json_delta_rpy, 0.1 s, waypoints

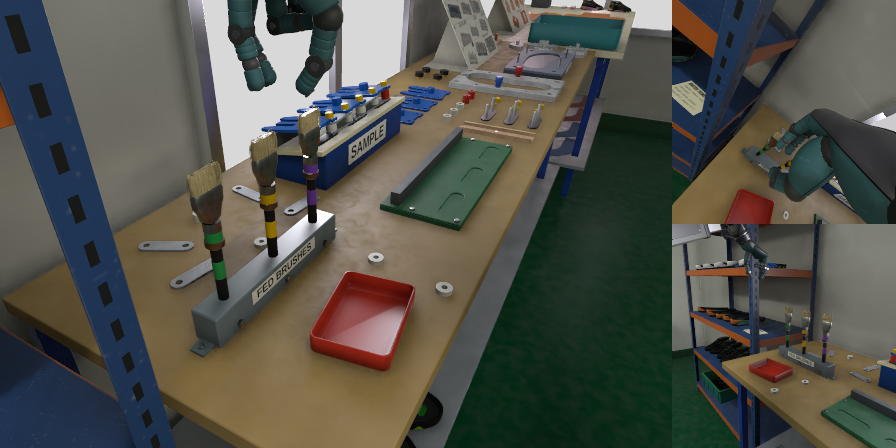R 612 212 376, 0 1 -100, 100 0 0, 28, tips 16 27 120, 23 70 123, 6 71 122, -9 31 77, -18 32 69. Camera 382 533 480, 42 -74 -53, -87 -49 0

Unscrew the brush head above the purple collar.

{"arm": {"position": {"x": 13.4, "y": -29.2, "z": -6.3}, "rotation": {"roll": -0.5, "pitch": -0.2, "yaw": 0.2}, "grip": 0.45, "thumb": {"thumb_x": -0.5, "thumb_y": -8.4, "thumb_z": 1.7}, "index": {"index_x": 0.2, "index_y": 5.3, "index_z": 0.3}, "middle": {"middle_x": 0.0, "middle_y": 6.0, "middle_z": 1.0}, "ring": {"ring_x": 0.1, "ring_y": 0.4, "ring_z": 1.8}, "little": {"little_x": 0.9, "little_y": 0.1, "little_z": 1.2}}}
